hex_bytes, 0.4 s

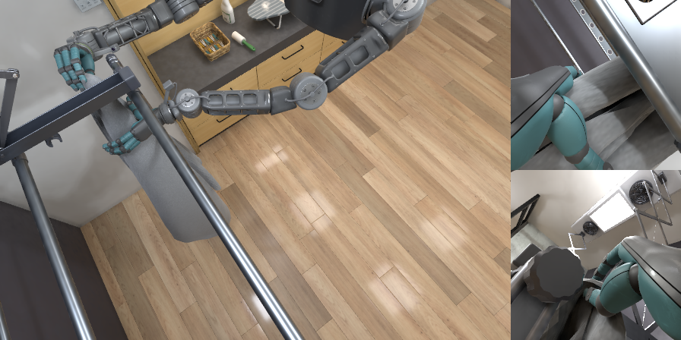R -451 525 468, 36 17 -92, 6 -98 -16, 0, tips 23 43 121, 20 63 123, 4 45 125, -11 42 119. L -468 688 464, -98 -1 22, 22 0 98, 96, tips 15 36 106, 21 -130 107, 4 -131 108, -13 -131 105. Base. Camera 2218, -8 92 40, 100 8 0

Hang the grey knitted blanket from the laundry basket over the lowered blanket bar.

800800800800800800FFF8008008008008008008008008008008008007FC8078B07E57ED7F4000800800800800800800800800800800800800800800800
